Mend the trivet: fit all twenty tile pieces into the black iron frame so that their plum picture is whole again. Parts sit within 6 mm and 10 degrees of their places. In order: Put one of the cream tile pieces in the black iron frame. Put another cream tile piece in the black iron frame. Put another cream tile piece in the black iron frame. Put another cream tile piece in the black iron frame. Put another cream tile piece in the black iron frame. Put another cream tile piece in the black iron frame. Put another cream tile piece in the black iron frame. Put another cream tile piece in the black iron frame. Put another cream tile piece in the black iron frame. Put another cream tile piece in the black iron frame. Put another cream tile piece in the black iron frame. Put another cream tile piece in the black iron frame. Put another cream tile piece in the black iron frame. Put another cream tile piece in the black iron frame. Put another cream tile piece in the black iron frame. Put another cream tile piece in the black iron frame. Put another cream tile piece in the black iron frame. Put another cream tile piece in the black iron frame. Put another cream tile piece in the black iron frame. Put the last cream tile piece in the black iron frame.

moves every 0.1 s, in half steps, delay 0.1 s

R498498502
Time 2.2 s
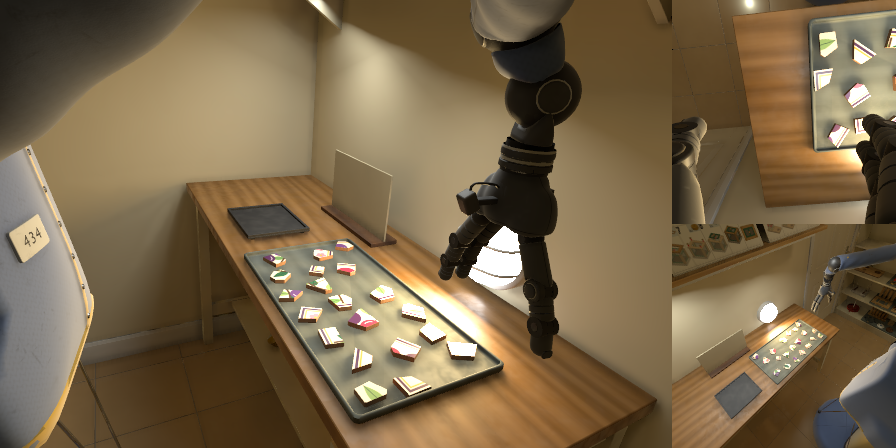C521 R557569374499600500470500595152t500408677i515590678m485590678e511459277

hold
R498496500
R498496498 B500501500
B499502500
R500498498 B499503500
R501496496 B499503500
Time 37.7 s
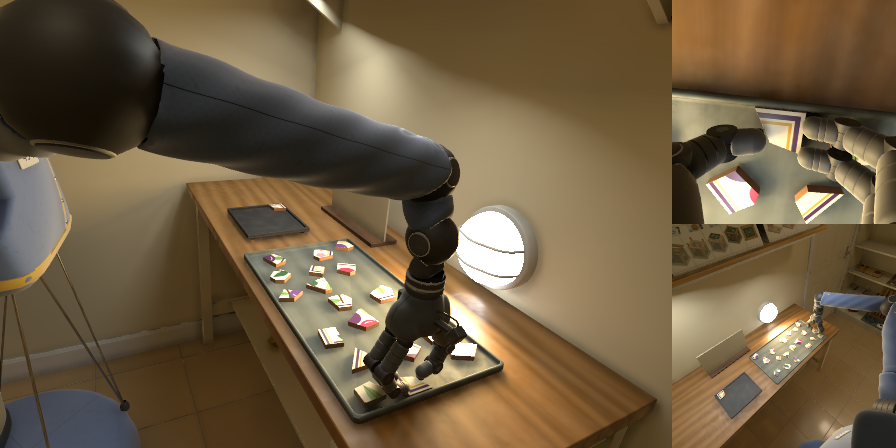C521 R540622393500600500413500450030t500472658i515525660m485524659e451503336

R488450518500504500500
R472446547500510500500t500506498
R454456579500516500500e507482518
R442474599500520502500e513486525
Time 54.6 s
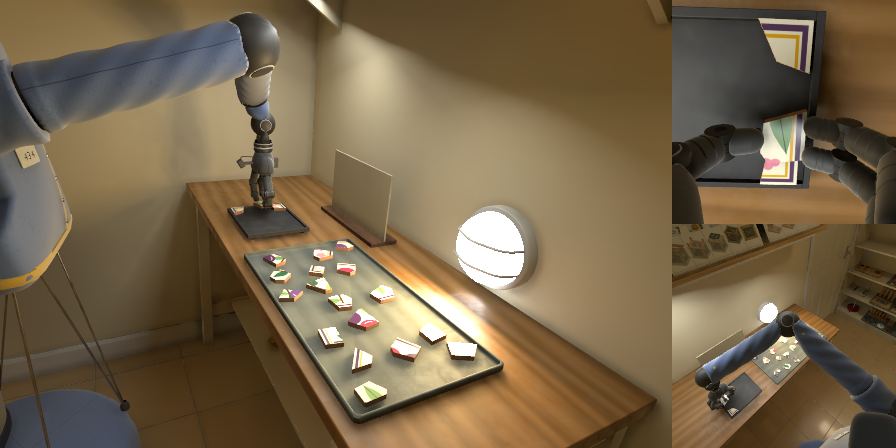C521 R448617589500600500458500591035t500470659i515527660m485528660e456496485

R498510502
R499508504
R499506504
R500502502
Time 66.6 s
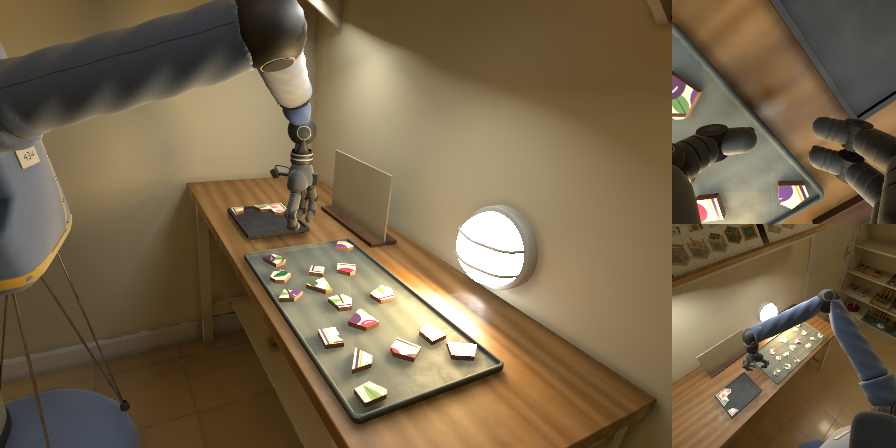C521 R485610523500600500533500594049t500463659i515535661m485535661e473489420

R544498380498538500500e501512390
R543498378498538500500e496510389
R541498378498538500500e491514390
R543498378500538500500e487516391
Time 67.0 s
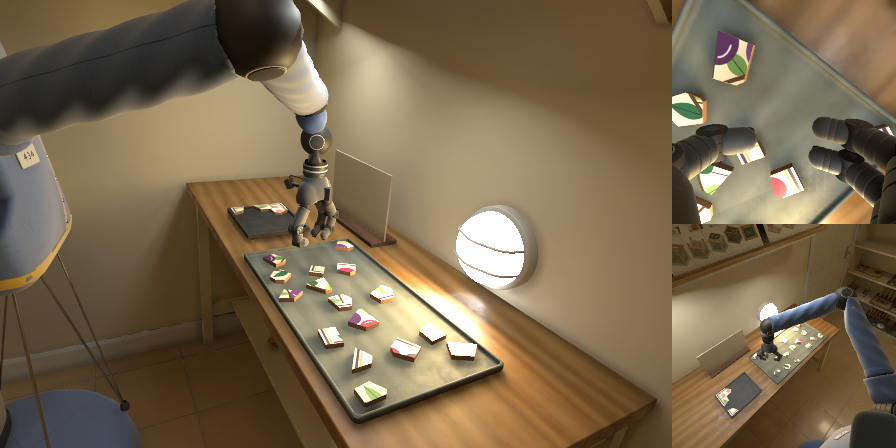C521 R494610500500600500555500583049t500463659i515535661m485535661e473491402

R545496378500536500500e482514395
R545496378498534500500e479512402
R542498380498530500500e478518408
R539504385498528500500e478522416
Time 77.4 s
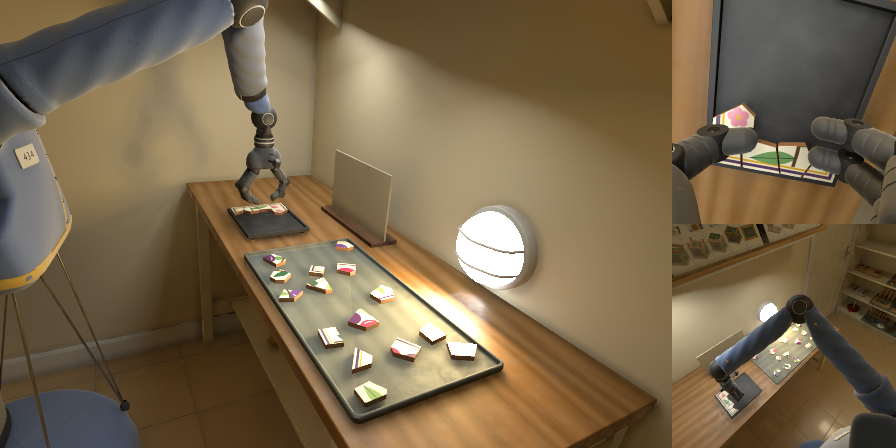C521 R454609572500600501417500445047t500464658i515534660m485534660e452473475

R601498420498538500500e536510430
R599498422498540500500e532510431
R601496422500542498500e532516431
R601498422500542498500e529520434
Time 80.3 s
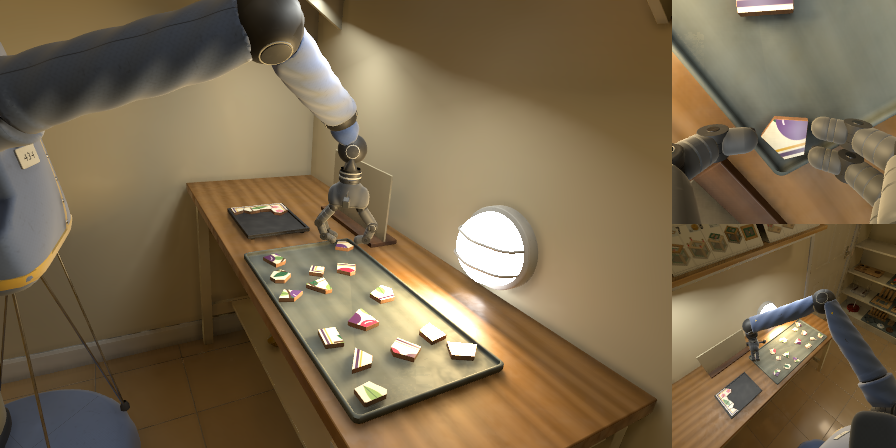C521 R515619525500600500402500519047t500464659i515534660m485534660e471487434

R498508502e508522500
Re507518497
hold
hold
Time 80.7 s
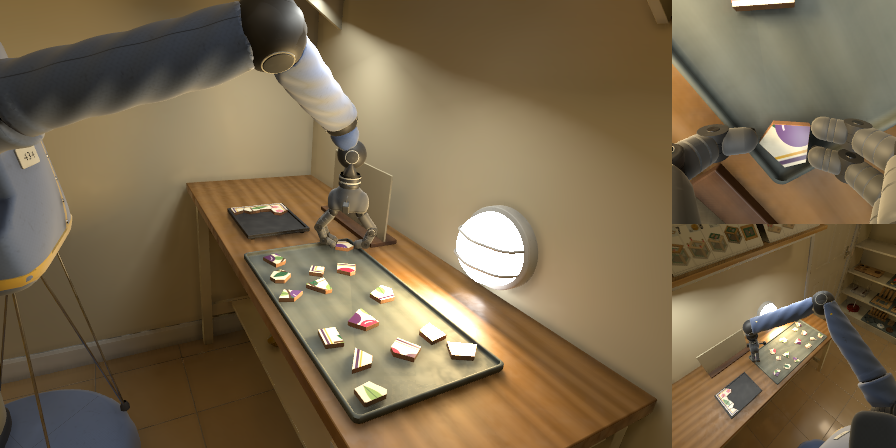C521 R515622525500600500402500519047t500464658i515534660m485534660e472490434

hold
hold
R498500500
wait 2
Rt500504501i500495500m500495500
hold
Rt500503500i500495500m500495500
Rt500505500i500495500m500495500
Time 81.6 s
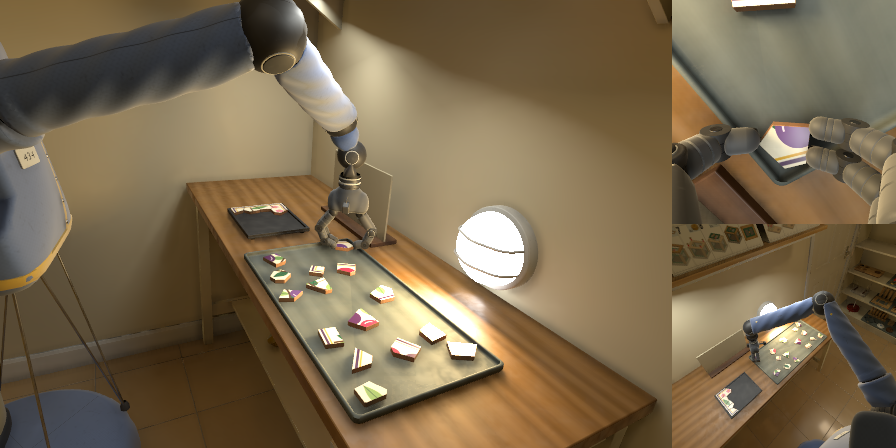C521 R515622525500600500402500519041t500467659i515531660m485531660e472490434

Rt500501500i500495500m500500499
Ri500500499m500499499
R498500502t500502498i500500499m500497499
hold
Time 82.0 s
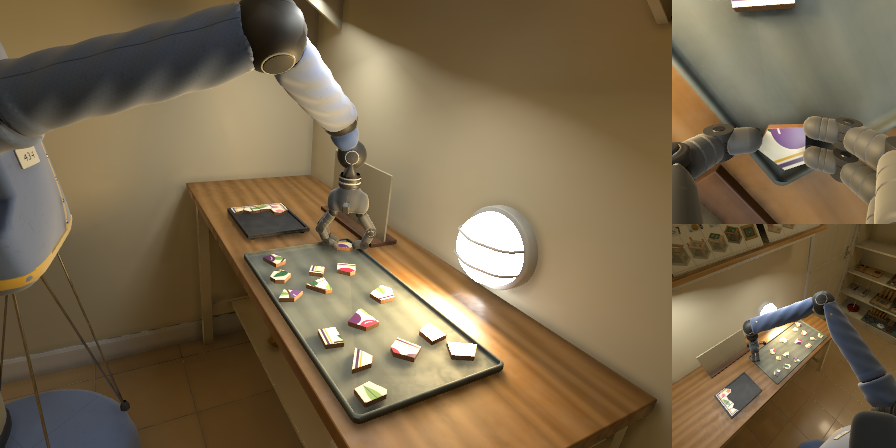C521 R515622525500600500402500519037t500469659i515527660m485530660e472490434

R497498495t500503499i500499500
R493498484
R494498480
Ri500499500
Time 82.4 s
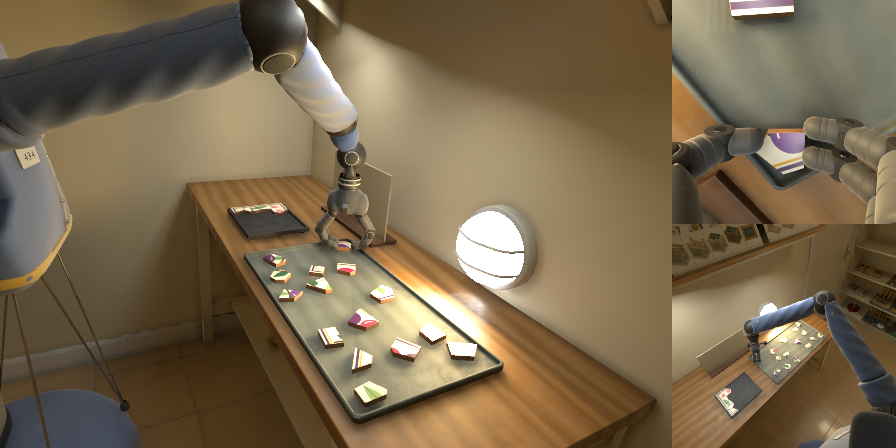C521 R515622522500600500402500519033t500471658i515526660m485528660e472490431

Ri500499500m500498500
R497496504
Rt500501500i500499500
Ri500499500
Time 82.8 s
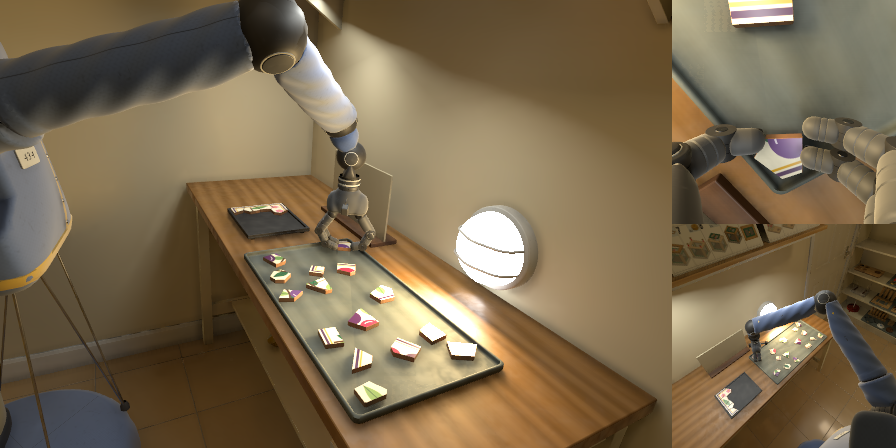C521 R515622522500600500402500519032t500471658i515526659m485527660e472490431

hold
R498496500t500501500
Rt500499500i500501500m500501500
Rt500497500i500503500m500503500
R498494502t500495500i500505500m500504500
R498482502t500493501i500509501m500507501
R498468502m500506501
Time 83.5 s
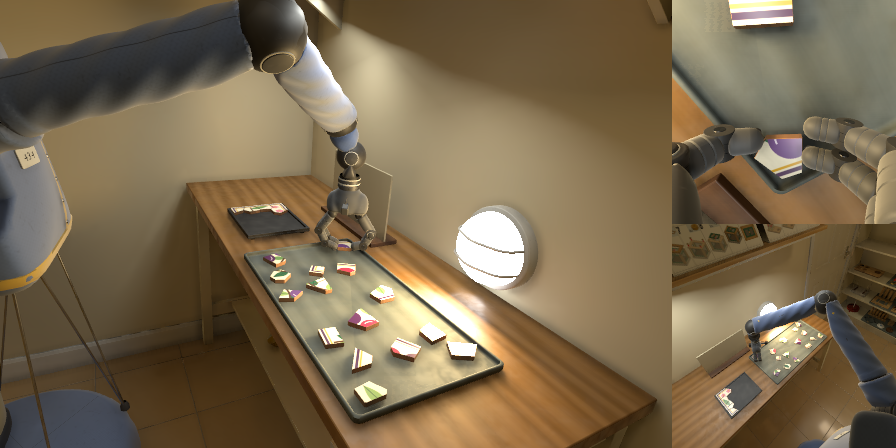C521 R515622522500600500402500519037t500469658i515527659m485529660e472490430

R496464507
R495468513500502500500
hold
R499494504
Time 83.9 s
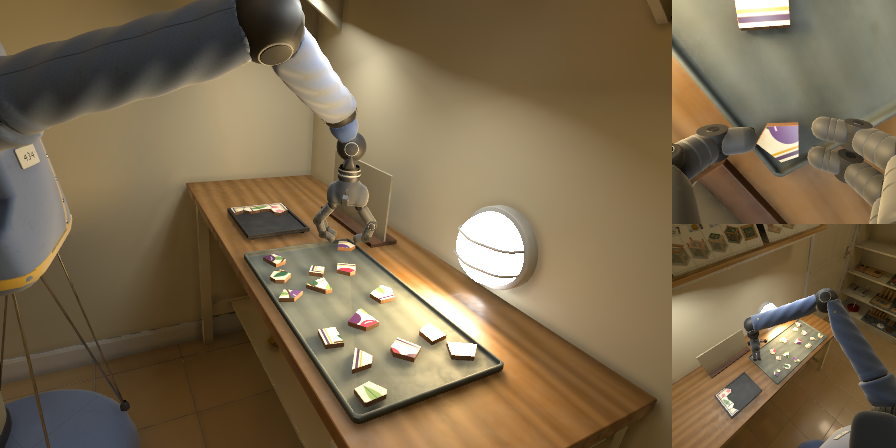C521 R514616523500600500402500519048t500464659i515534660m485534661e471486431

hold
hold
R504506511500488500500
R510516520500480500500
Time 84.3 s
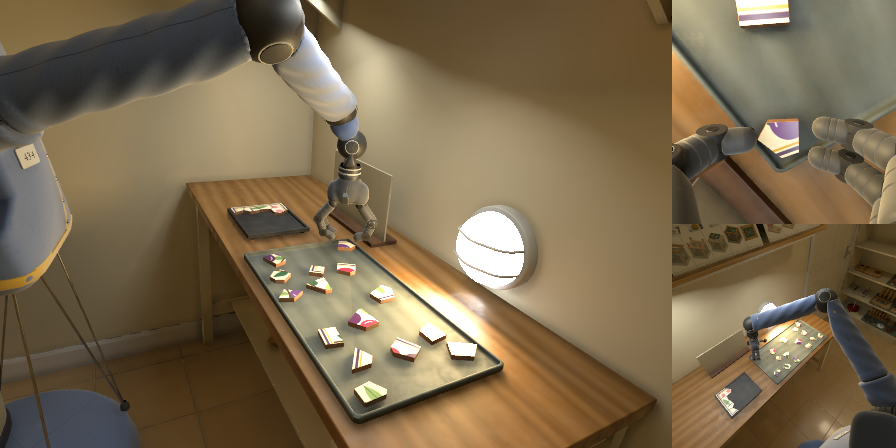C521 R515615524500600500402500519048t500464659i515535660m485534661e471487432

R507526516498484500500
R503524507
R498516502
R498508500
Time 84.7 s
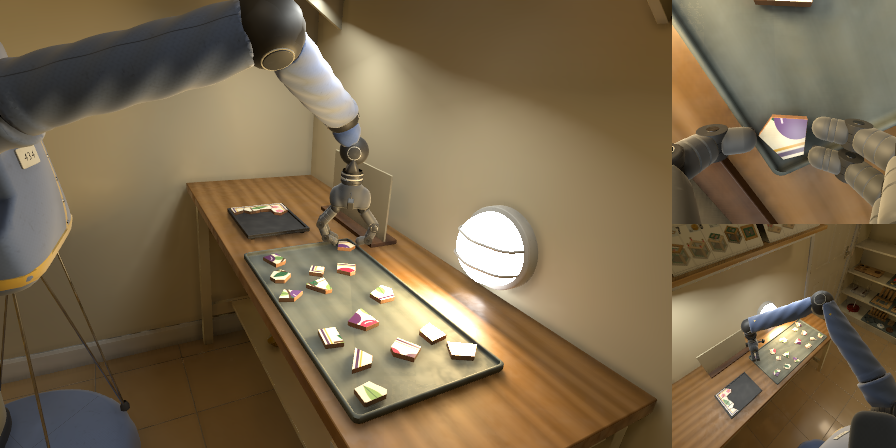C521 R516620527500600499400500509048t500464659i515535660m485534661e471489436

hold
hold
R496486501
R496474501
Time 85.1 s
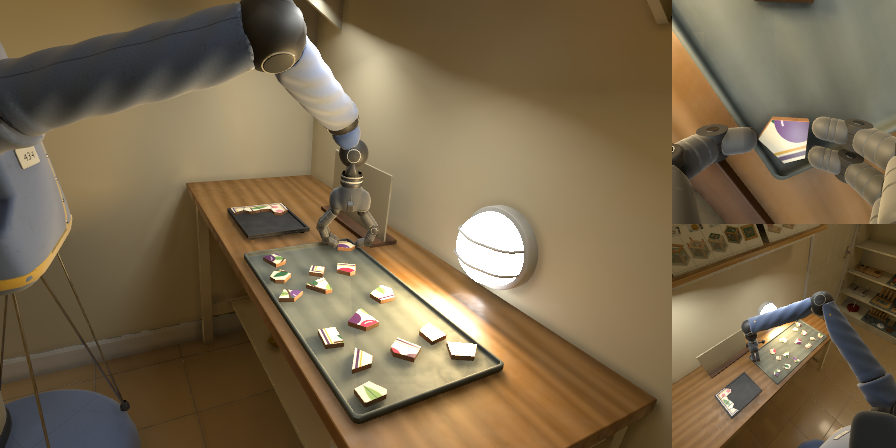C521 R517622526500600500400500509048t500464659i515535660m485534661e472490436

R498466502
R498468502e494486501
R498480502e495490503
R498492502500500500500
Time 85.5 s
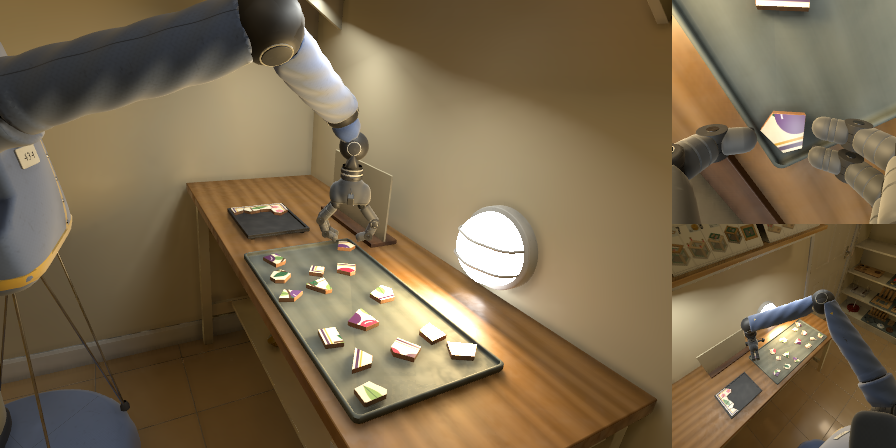C521 R516616526500600500400500509048t500464659i515535660m485534661e471486435

hold
hold
R498496502500520500500
R497496505500542500500t500502500i500498500m500499500
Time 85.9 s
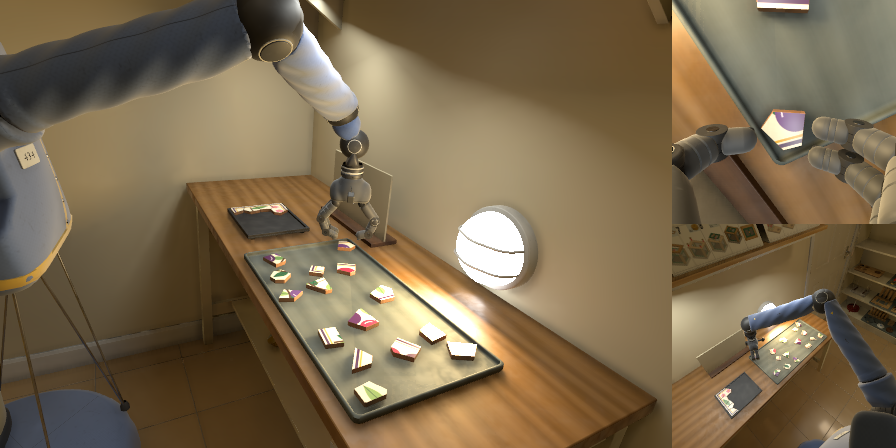C521 R516615527500600500400500509048t500464659i515535660m485534661e470486435

R499498506500552500500t500501500i500500499m500501500
R499498504500554500500t500502500i500499500m500499500
R497496504500554498500t500502499i500498499m500498499e508522500
R497496505500548498500
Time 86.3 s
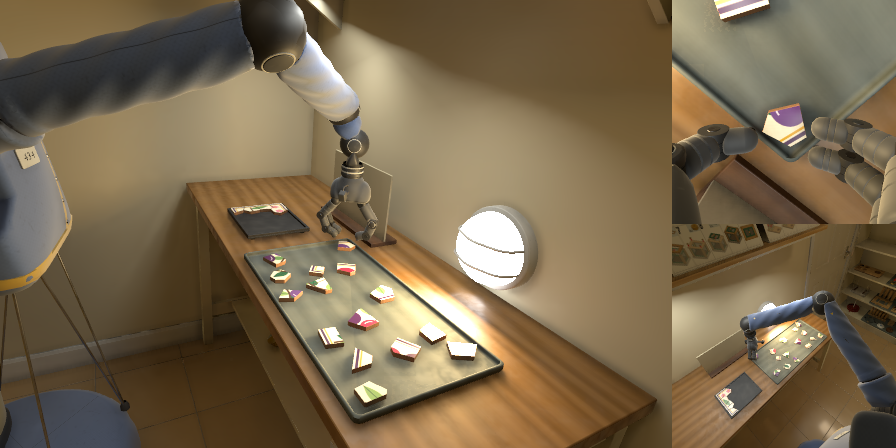C521 R516615527500600500410500543047t500465659i515534660m485534661e472490434

R497496504500528500500
R498498502500510500500t500499500i500501500m500501500
hold
hold
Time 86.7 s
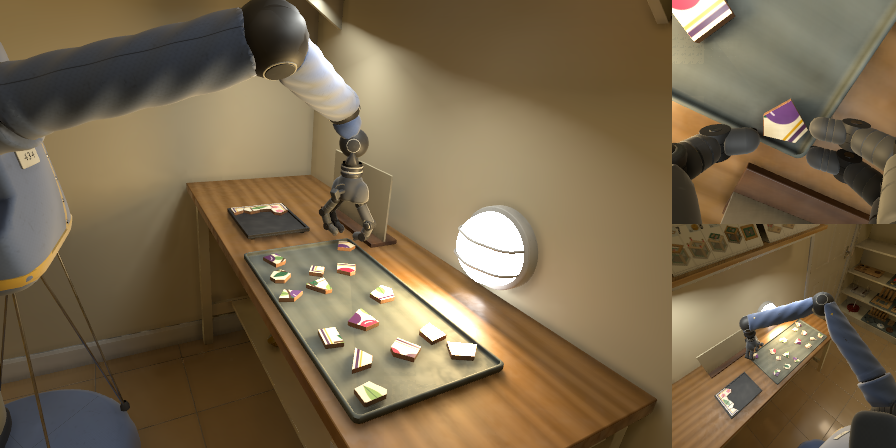C521 R516615528500600500422500563044t500466658i515532659m485533660e473492433

R502510502500496500500
R505522503
R504526503500496500500i500500501
R500522502500498500500
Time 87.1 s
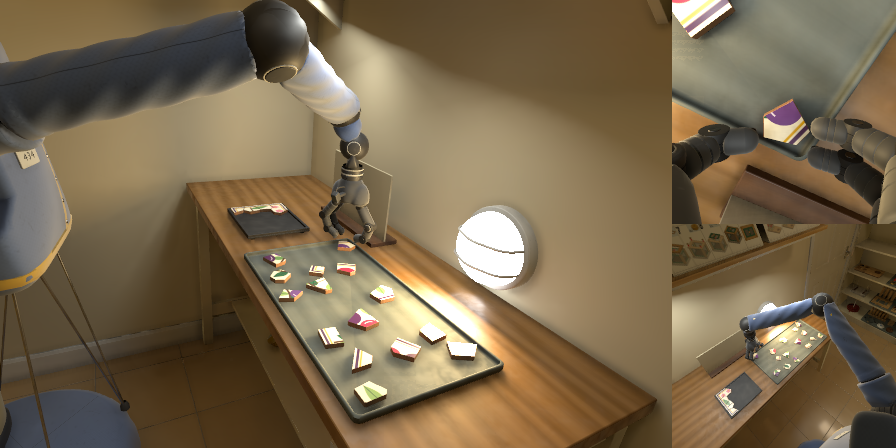C521 R517618528500600500421500562045t500465658i515533659m485534660e473494434

R496514501
R496508499
hold
hold
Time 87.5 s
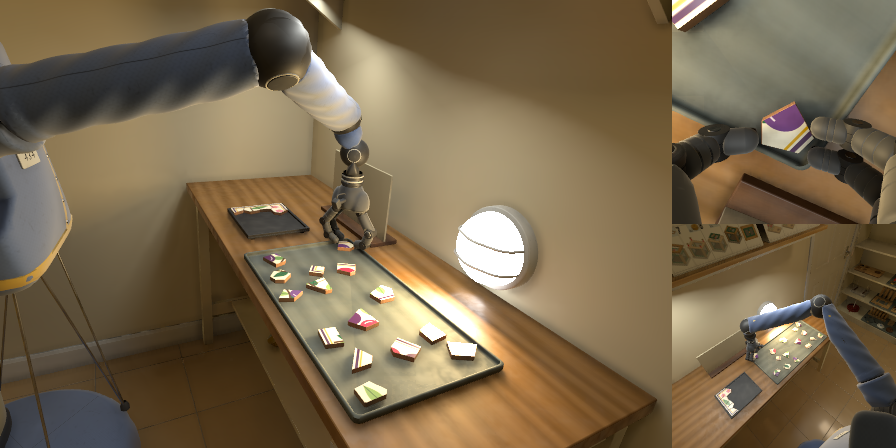C521 R517622528500600500421500561045t500465658i515533660m485533660e474496434

R498500502
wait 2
R500498500m500501501
R500496500m500501502
R502496498
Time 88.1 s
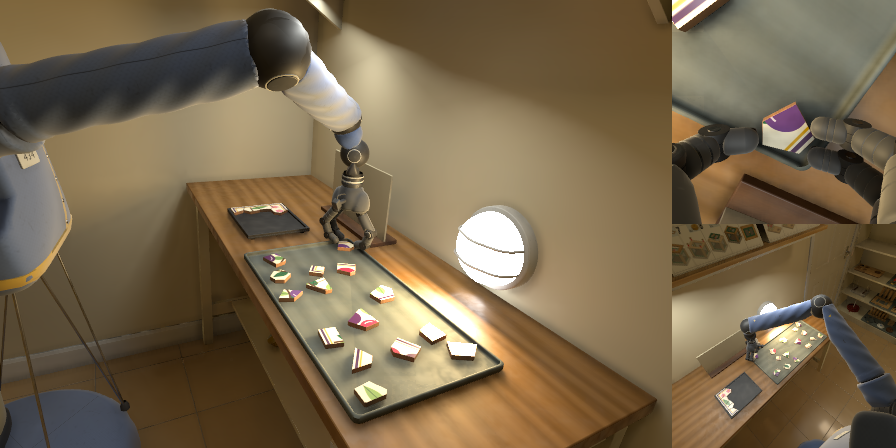C521 R517622528500600500421500561046t500465658i515533660m485534660e474496434

R503498496
hold
R498502500
hold
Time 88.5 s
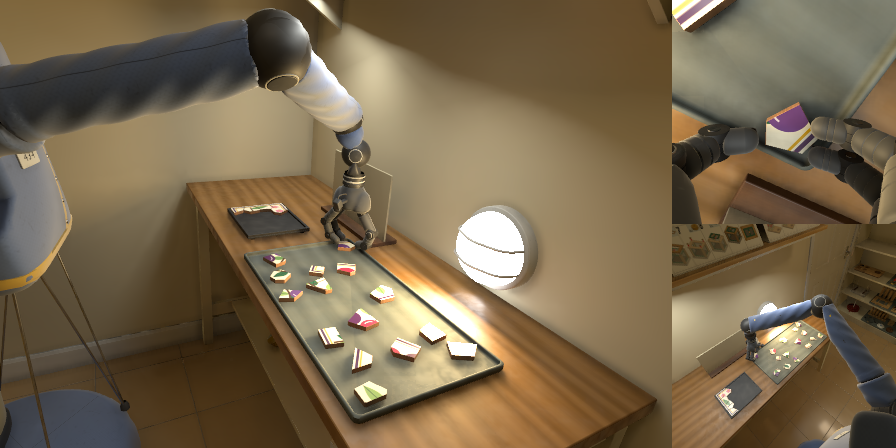C521 R518622528500600501421500561046t500465658i515533660m485534660e474496434

hold
Rt500502500i500495500m500495500
Rt500503500
Rt500506500i500495500m500495500
Rt500506500i500495500m500495500
Ri500495500m500495500
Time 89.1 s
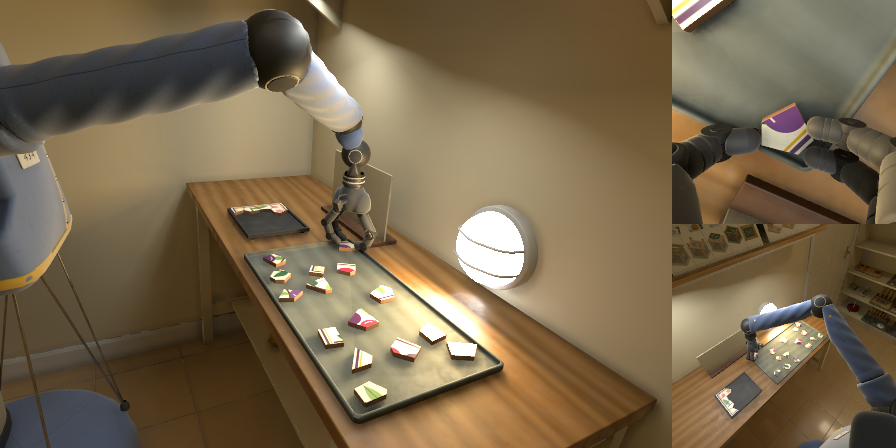C521 R518622527500600500421500561038t500468658i515529660m485529660e474497434

Rt500500499i500499499m500499499
Rt500502498i500497498m500498498
Rt500504498i500496498m500496498
R498494500
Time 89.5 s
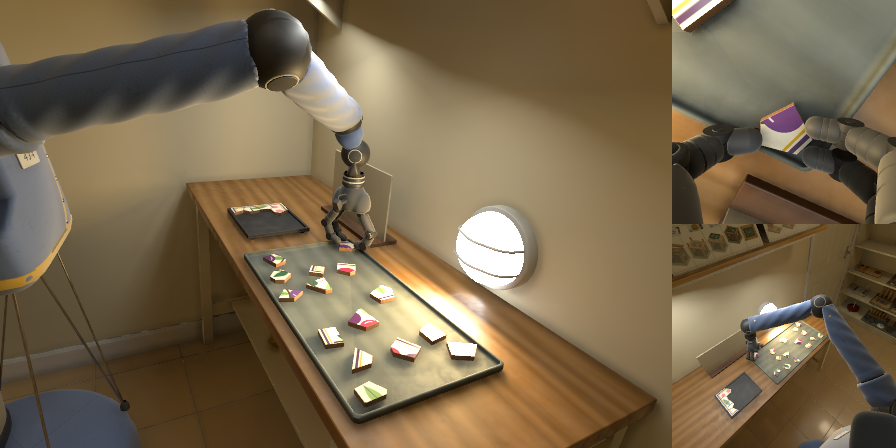C521 R518622528500600500421500561037t500469658i515528660m485529660e474497434

R498476502t500505499e495486505
R493454505500496500500t500506498i500495498
R463444521500480500500
R427452539500462500500m500495499
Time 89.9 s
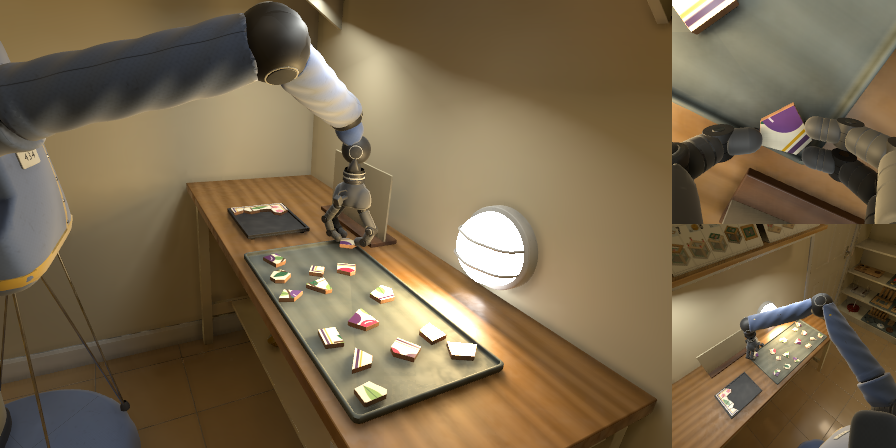C521 R517616528500600500419500559037t500469659i515528660m485528660e472491434

R399468555498444500500
R386486563498434500500
R383496564500430502500e480472551
R386498561500426502500e477470555
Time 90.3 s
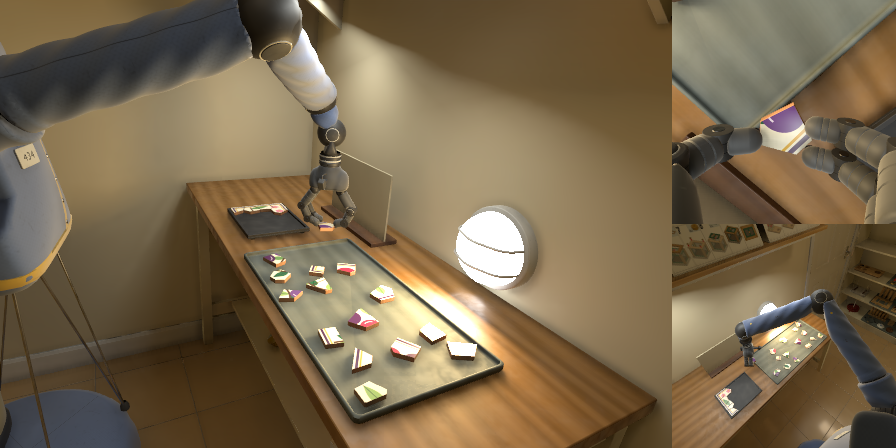C521 R496611540501600500402501520037t500469659i515528660m485528661e468483442

R388496559500424500500e475472556
R388498559500426502500e474476560
R388498559500426502500
R388496561500426502500
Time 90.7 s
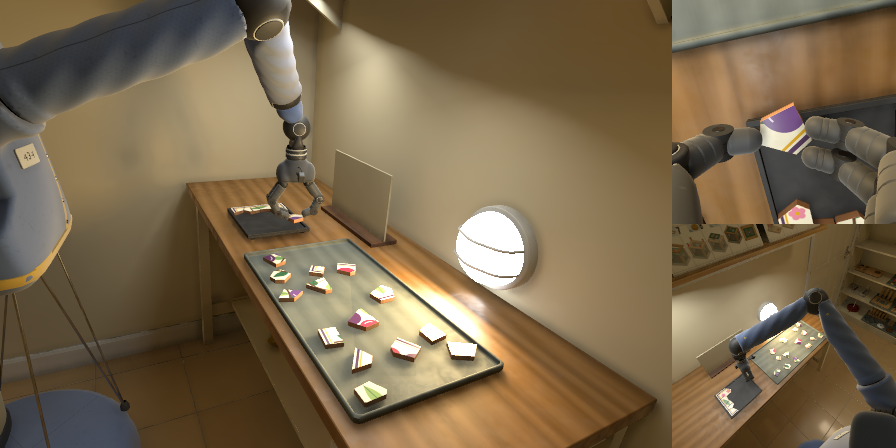C521 R472611552500600500406500465037t500469659i515528660m485528661e461475455

R386498563500426500500
R383498564500428500500e459478573
R388500559500438502500e458480569
R400502553500450502500
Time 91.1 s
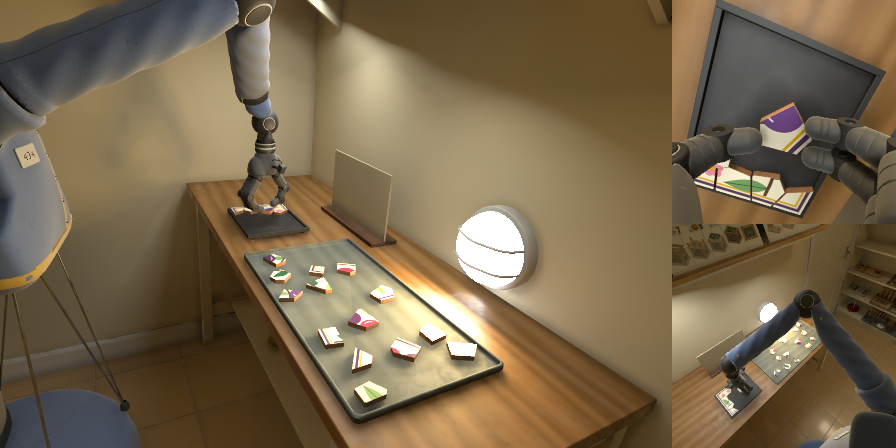C521 R451611564501600500434500425037t500469659i515528660m485528661e455471467

R429508539502466502500
R455514524502480500500
R480512510
hold
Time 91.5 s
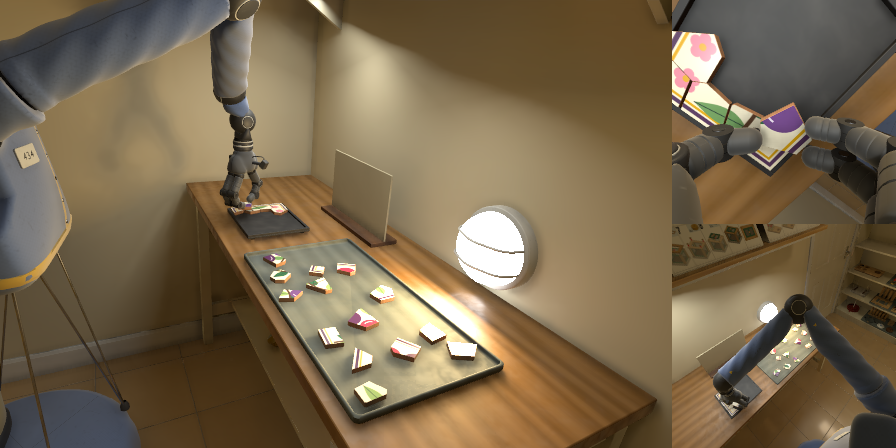C521 R434614572500600500458500409037t500469659i515528660m485528661e448470479

hold
hold
hold
R501504496500498500500
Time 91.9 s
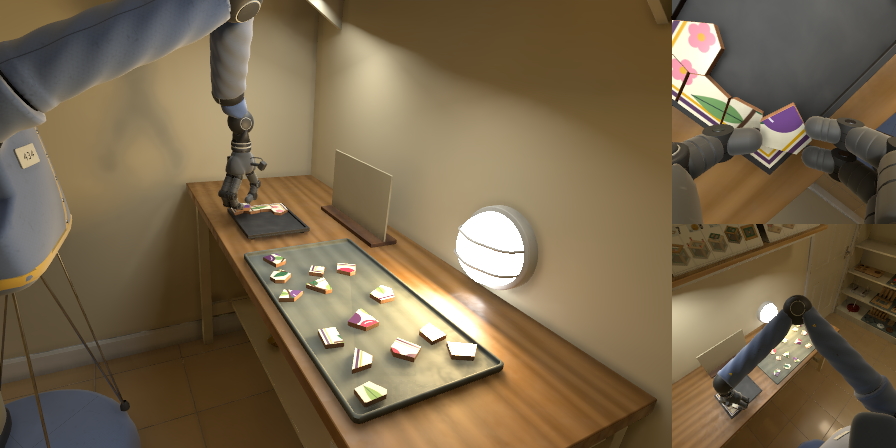C521 R434614573500600500457500410037t500469659i515528660m485528661e448471478

R503510495
R503510496500498500500
R500506500
R498506500
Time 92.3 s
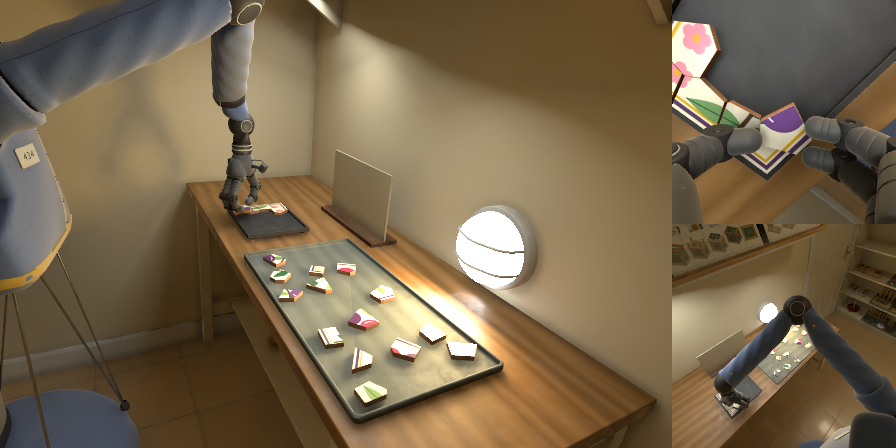C521 R435616572500600500458500409037t500469659i515528660m485528661e449472478

R498510500
R498512502
R496510501
R495506503
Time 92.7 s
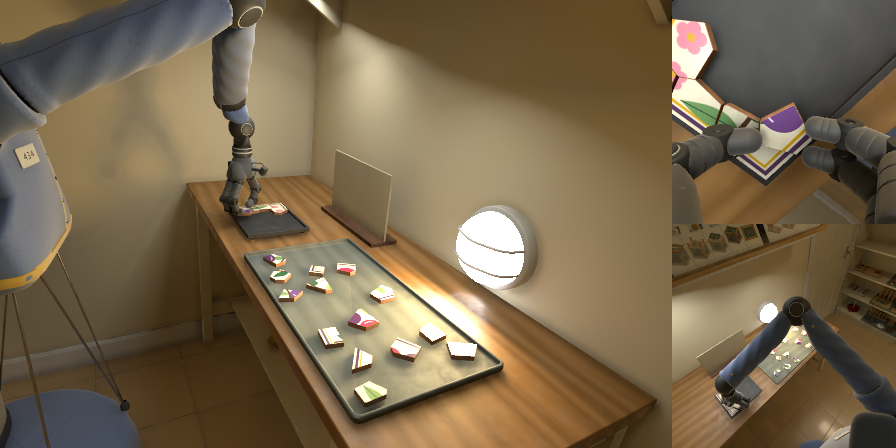C521 R435618572500600500459500409037t500469659i515528660m485528661e450473479

R493504503
hold
hold
Ri500496499
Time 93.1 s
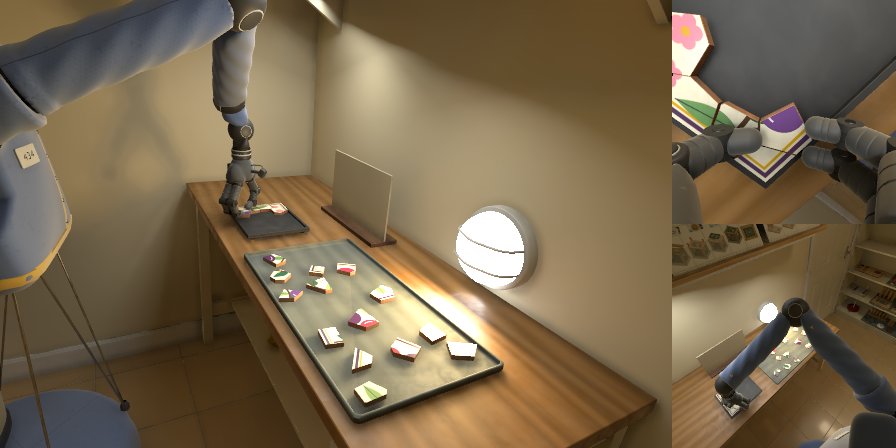C521 R434619572500600500459500409037t500469659i515528660m485528661e450474480

hold
Rt500505498i500497499m500497498
Rt500501499i500499499m500499499
R498496502t500499500i500501500m500501500
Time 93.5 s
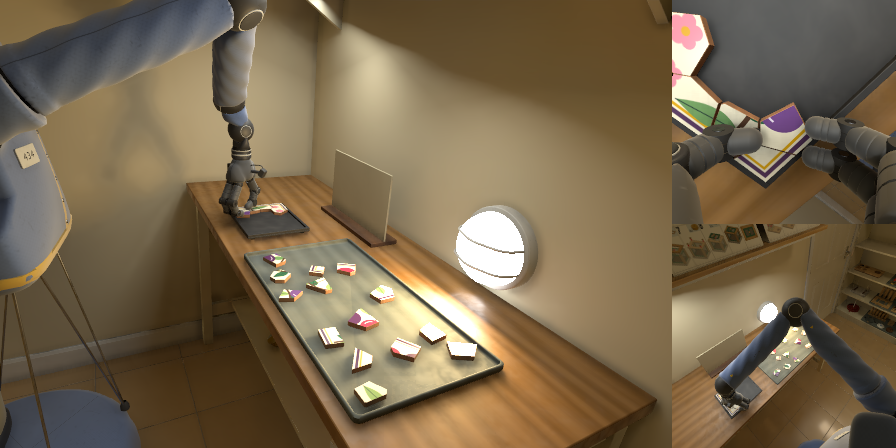C521 R434619572500600500459500409037t500469659i515528661m485528661e450474480

Rt500497500i500502500m500502500
R498492500t500496500i500504500m500504500
R498476500i500505500m500505500
R501458494500504500500
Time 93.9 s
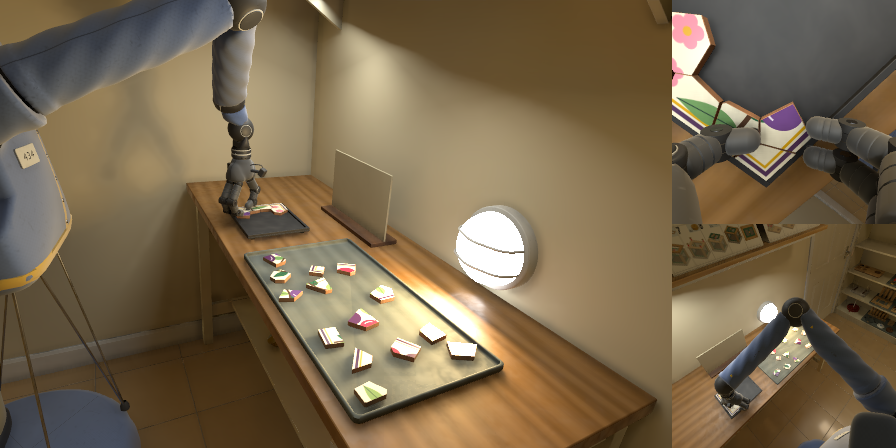C521 R434619572500600500459500409041t500466659i515530660m485530661e450474479

R516456462500516500500e509474455
R533462427500530500500e525478423
R546476401500540500500e540490400
R553490388500546502500e544502391
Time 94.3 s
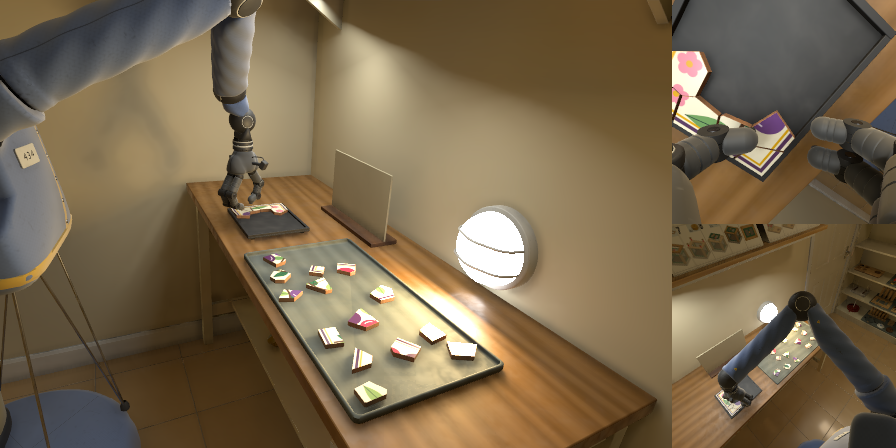C521 R438611565500600500448501414046t500465658i515533660m485534661e451468470

R553498386500550502500e543506388
R554498384498552500500e539510385
R552498384498554500500e533512386
R551498386498558502500e527514383
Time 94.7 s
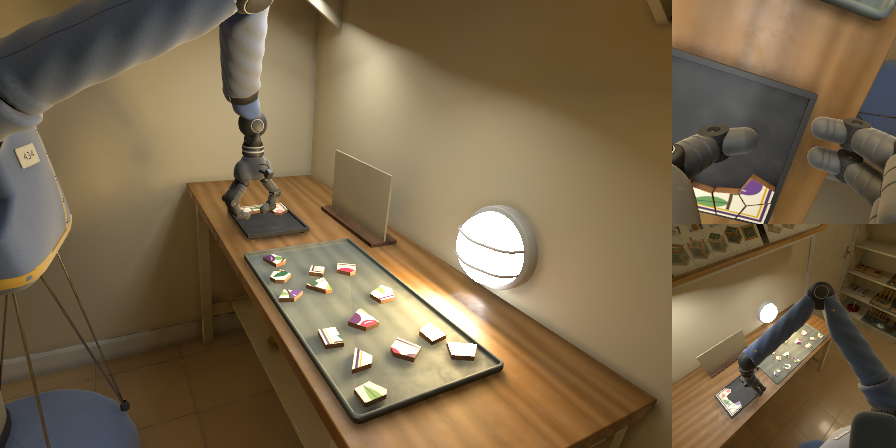C521 R449610540500600501421501438046t500465658i515533660m485534661e460468445

R551498386498560502500e521514384
R551498386498562500500e515514385
R551498386498564500500e508516385
R553498386498564500500e505518385
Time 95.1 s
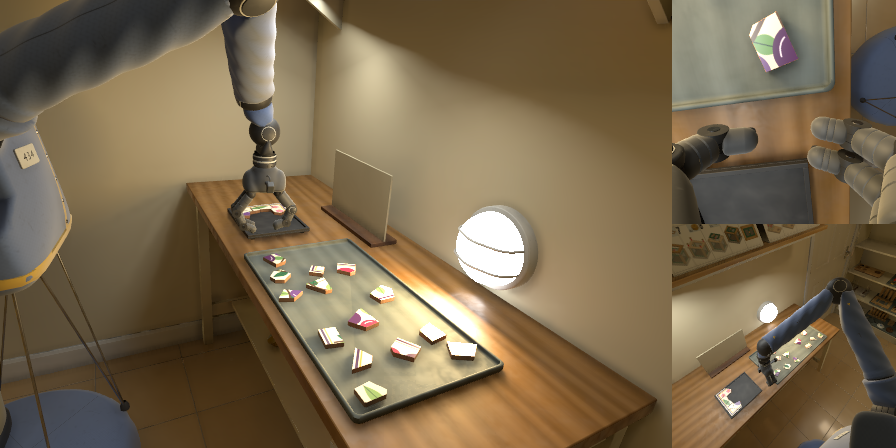C521 R461610515500600501402500479046t500465658i515533660m485534661e465471418

R553498386498564500500e499520384
R551498386498566500500e494520387
R551498386498568500500e488522387
R553496386498568500500e483522391
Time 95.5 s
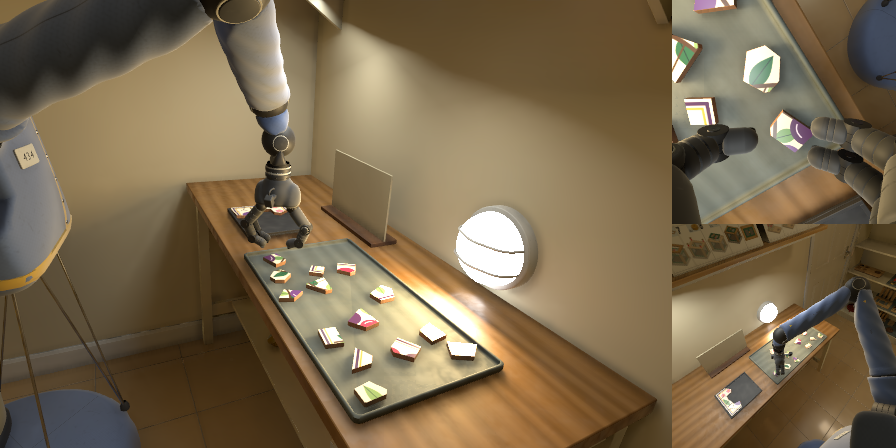C521 R473610490500600501404500527046t500465658i515533660m485534661e464475393

R553498386498566500500e480526394
R553496386498566500500e476524397
R552498384498566500500e473526401
R551498386498566500500e470528406
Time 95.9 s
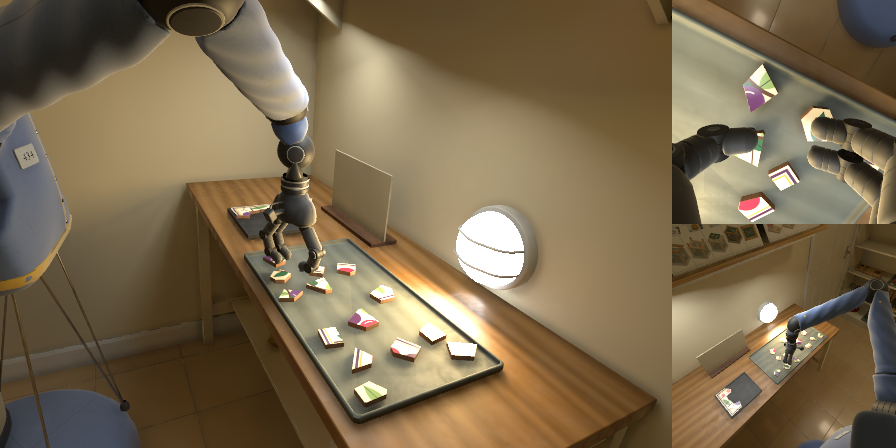C521 R485610466500600501429499570046t500465658i515533660m485534661e460479369

R551498386498564500500e468530412
R553496386498564500500e467530418
R553496386498562500500e466528424
R553498386498560500500e467530430
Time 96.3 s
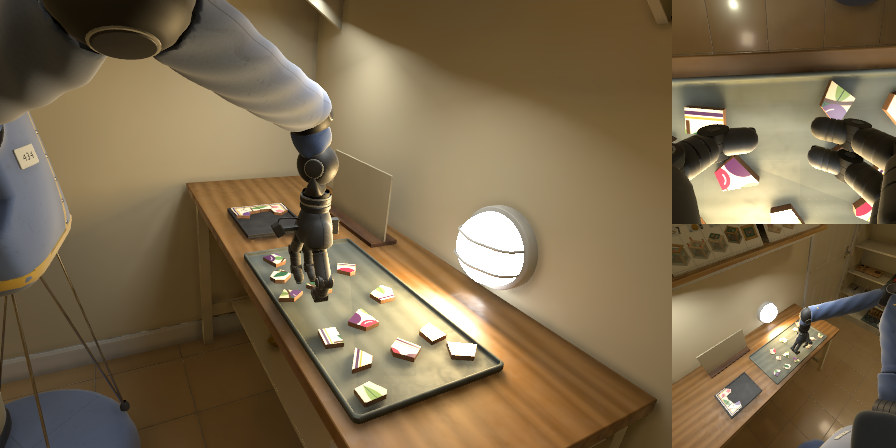C521 R497610441499600501470499596046t500465658i515533660m485534661e452485348

R553498386498556498500e468530437
R553496386498554498500e469528443
R551496386498552500500e471528449
R551498386496550499500e476528456
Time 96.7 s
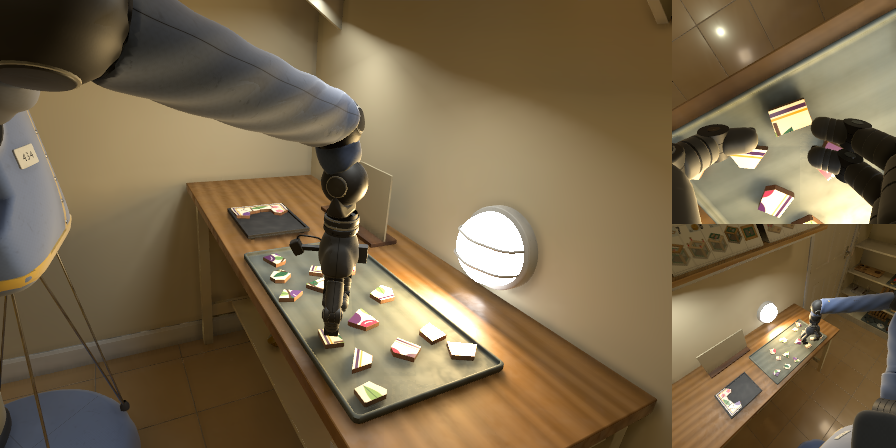C521 R508610416500600501513499599046t500465658i515533660m485534661e444491333

R550504394496544497500e480526466
R543510407498536498500e487524475
R532518433498526500500
R518524461498516500500
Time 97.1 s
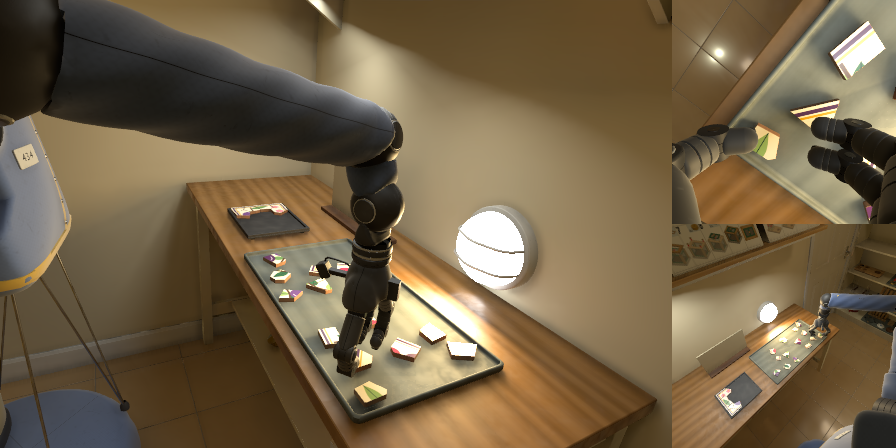C521 R519611393499600501545499589046t500465658i515533660m485534661e439496325

R507518485496508497500
hold
hold
hold
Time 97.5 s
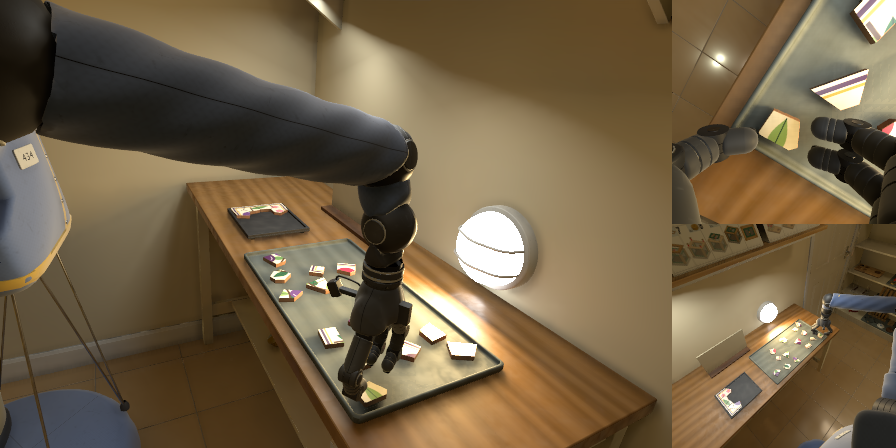C521 R522615387500600500552500585046t500465658i515533660m485534661e439499324

hold
hold
R500496502
hold
hold
